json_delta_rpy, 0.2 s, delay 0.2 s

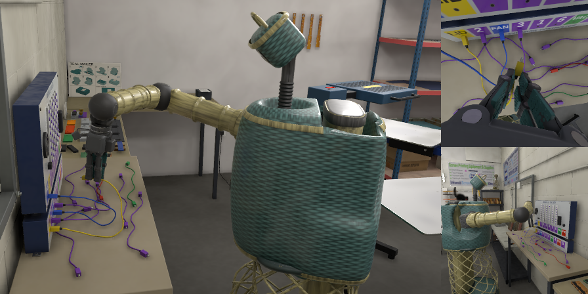R 636 97 165, 15 0 -99, 0 -100 0, 12. Base. Camera 46 1353 694, 14 -95 -30, -99 -16 5

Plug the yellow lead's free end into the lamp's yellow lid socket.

{"arm": {"position": {"x": 10.5, "y": 28.2, "z": -4.6}, "rotation": {"roll": -0.1, "pitch": -0.5, "yaw": 6.8}, "grip": 0.00}}
